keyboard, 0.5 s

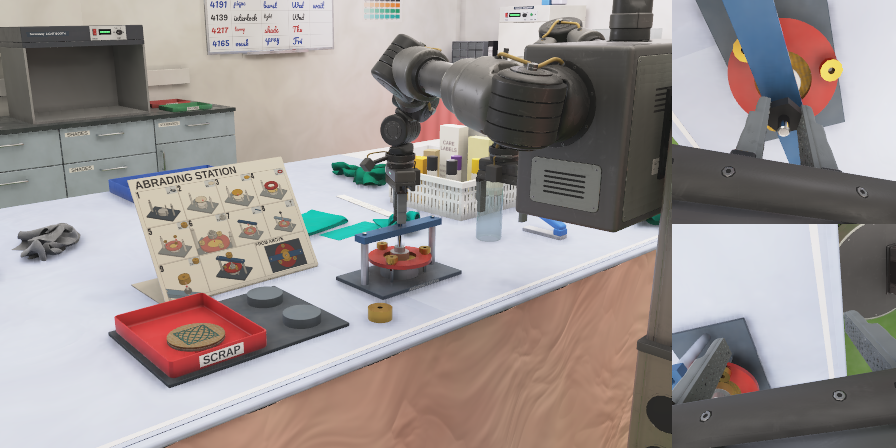R 376 424 1565, 0 100 0, 62 0 -79, 110. L 143 442 1599, 0 100 0, -14 0 99, 27. Base. Camera 596, 0 28 96, 100 2 0

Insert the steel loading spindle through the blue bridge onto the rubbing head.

L> f5 x12
